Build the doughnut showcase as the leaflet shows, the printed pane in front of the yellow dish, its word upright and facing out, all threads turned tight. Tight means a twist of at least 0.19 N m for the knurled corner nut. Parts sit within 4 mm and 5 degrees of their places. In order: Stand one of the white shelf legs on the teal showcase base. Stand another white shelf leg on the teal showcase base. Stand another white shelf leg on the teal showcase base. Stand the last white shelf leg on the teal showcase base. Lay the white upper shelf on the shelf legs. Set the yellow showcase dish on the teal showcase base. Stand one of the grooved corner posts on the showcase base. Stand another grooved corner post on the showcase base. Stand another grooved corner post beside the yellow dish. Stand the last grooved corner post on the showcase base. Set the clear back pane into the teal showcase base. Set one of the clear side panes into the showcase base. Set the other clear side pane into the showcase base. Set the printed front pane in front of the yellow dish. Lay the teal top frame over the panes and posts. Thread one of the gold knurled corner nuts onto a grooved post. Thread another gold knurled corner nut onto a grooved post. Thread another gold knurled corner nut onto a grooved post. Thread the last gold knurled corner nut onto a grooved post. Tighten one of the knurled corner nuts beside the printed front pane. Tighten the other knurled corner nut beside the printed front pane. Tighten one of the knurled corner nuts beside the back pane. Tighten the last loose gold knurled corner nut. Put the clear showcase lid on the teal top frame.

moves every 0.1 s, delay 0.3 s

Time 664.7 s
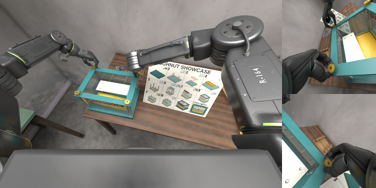C559 R492615355500600500503500600016t509524604i521551605m505554605r492536547l482535543e559541312 L426615370500600500405500470007t501468601i521446605m505451604r491464547l482465543e397557293 E500558

Lt511489496i497515495m499511495
Lt512488495
Li496516494m501512494
R502497499t507515495i498493497m501493497 L500497496t511491497i496513495m501510495l500500501
R501492499500500500500t499500500i501500500m501500500 L500492497t508504502i498504498m501499498r500501503l501501503
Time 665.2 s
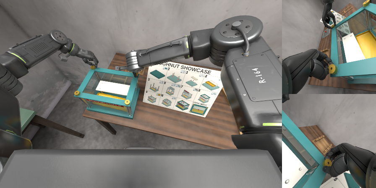C559 R492615355500600501504499600016t512523604i521551605m504553605r492536547l482535543e559541312 L427615370500600500404500471000t503458598i521449605m504453604r491464547l482465543e397557293 E500558

R501488499t500499500i500501500m500501500 L500488498t508521506i499493500m500488501r500503505l501502506
R501484498t500499500i500502500m499501500 L500484498t507527507i500489500m500485501r500501504l500501504
R501484498t501499500i499502500m499502500e499490499 L500485497t508527506i500488500
R500485498t500498500i500503500m500503500 L501485498t508519503i500493500r500500502l500500501
R501489499t501494500i499509500m501508500r500499501l500499501 L502488499t504506500l500500501
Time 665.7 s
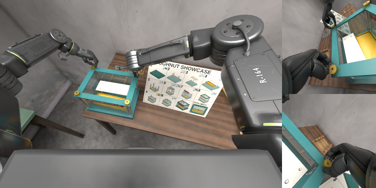C559 R492615355500600500504500600019t511522604i522552605m505554605r492536547l482535543e559540312 L427614370500600500404500471000t503458598i520448605m505452604r491465549l482466544e397556293 E500558

R501493500r500498505l500498504 Lt501500500m500499500r500500502l500500501
Rr500499504l500499503 Lr500500502l500500501
Rr500499503l501499505 Lt499498500
Ri499501500r500499505
Rr500499504l501499503 Lr500500501l501500501
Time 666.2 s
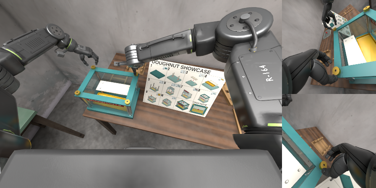C559 R492609355500600500504499600031t512517604i521560605m504561605r492535548l482534544e560537312 L427609370500600500404500471036t513486604i520437605m505438606r491466553l481467548e396554294 E500558

hold
Rr500500501l500500501
hold
Rm501500500
hold
hold
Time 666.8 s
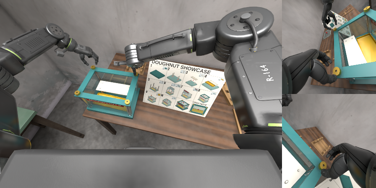C559 R492609355500600500504500600035t512515604i520562605m505563605r492533555l482533550e559536312 L427609370500600500404500471035t513484604i520437605m505437606r491466556l482467550e396554293 E500558

R501499499500495500500 L502498498500495500500
R501499499500489500500 L502498498500489500500
R501499499500483500500 L501498498500483500500e490493492
R501499498501479500500 L501498498500480500500
R502499498501477500500 L501498498500478500500
R502499499500477500500 L501498498500477500500
R502499499500477500500e514497497 L500499498500476500500
